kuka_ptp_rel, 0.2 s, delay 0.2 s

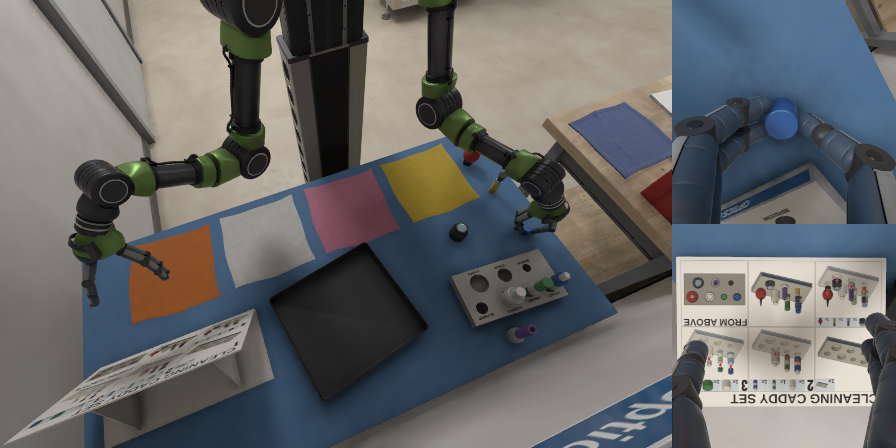R joints 64 12 117 9 -76 -145, 390 -656 1057, 55 0 -83, -8 100 -5, 126, tips 0 -75 146, 12 74 147, -12 74 147. L joints 16 9 90 -20 -63 -148, 556 395 844, 0 0 -100, 71 71 0, 18, tips 0 18 145, 12 -17 147, -12 -17 146. Torso joints 675. Base. Camera 765 -294 1738, -44 15 -88, 37 93 -3

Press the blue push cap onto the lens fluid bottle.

L: PTP_REL {A1 -0.03, A2 0.00, A3 0.59, A4 0.08, A5 -0.56, A6 -0.20}
L: GRIP(3.1)
